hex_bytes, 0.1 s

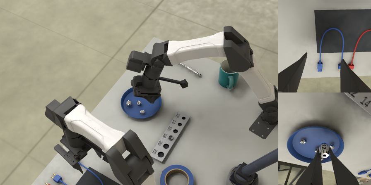R -19 1221 896, -31 95 -5, 18 1 -98, 21. L -222 1163 603, 0 100 -3, -71 -3 -71, 75. Camera 1282, -4 80 60, 100 6 0

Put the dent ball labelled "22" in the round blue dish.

8207AB81780280C813C25800800800800800800000
